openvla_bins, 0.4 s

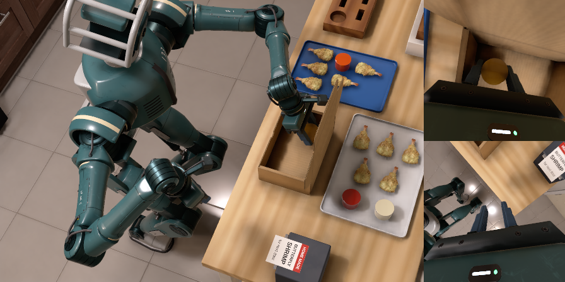R -28 130 1516, 39 26 88, 61 65 -46, 30. L 286 -21 1766, 47 58 66, -38 81 -44, 49. Base. Camera 1563, -11 -51 -85

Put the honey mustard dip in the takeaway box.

128 128 128 128 128 128 70 129 131 134 128 129 129 147 128 128 128
